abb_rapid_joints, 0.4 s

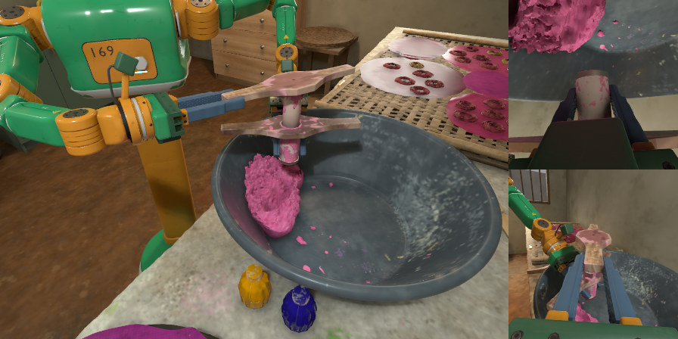R joints 71 1 -70 57 -33 56 -83, 357 203 310, -29 96 -4, 96 29 1, 25. L joints 69 122 -106 132 -22 0 -84, 331 318 166, 82 -20 -54, 23 97 -1, 43. Torso joints 738. Camera 825 144 537, -76 15 -63, 21 98 -2
T_ROB_R: MoveAbsJ [71.3,0.5,-70.3,56.6,-32.8,55.7,-82.9], vmax, fine, tool0;
T_ROB_R: g_MoveTo 25.1;
T_ROB_L: MoveAbsJ [68.9,122.3,-106.5,132.5,-21.7,0.2,-84.0], vmax, fine, tool0;
T_ROB_L: g_MoveTo 42.6;
Set_torso [738.0];

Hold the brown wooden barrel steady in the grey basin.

T_ROB_R: MoveAbsJ [70.3,0.4,-70.2,55.9,-32.8,56.2,-84.1], vmax, fine, tool0;
T_ROB_R: g_MoveTo 0.2;
T_ROB_L: MoveAbsJ [68.9,122.3,-106.5,132.6,-21.7,0.2,-84.0], vmax, fine, tool0;
T_ROB_L: g_MoveTo 33.1;
